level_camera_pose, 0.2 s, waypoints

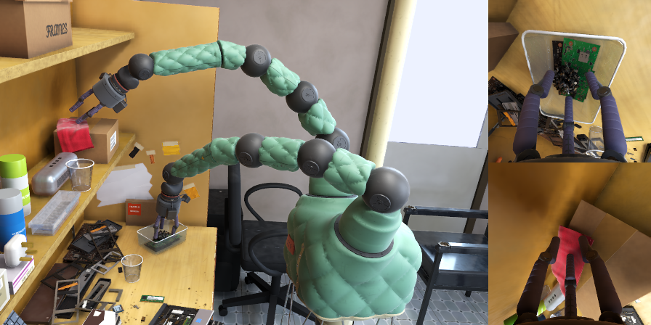R -468 344 1233, -76 65 -2, 30 38 88, 35. L -227 783 1333, -15 99 9, 98 16 -14, 57. Camera 829, 3 35 94, 100 -8 0
R383586558424565498530538588035 L443696583485599509598516486057

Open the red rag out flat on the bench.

R383587558424565498530538588032 L443696583485599509598516486063
